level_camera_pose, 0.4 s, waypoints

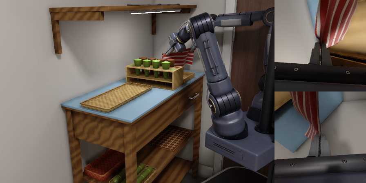R 335 255 1649, -36 77 53, -37 -64 67, 2. L 174 258 1552, -50 66 56, 34 74 -58, 2. Base. Camera 412, -1 30 95, 100 2 0
R584564662464577553463436567002 L544564638450566556534574442002 B500500500

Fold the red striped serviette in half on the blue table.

R596564661471571564501433574000 L548564661468564570500574432000
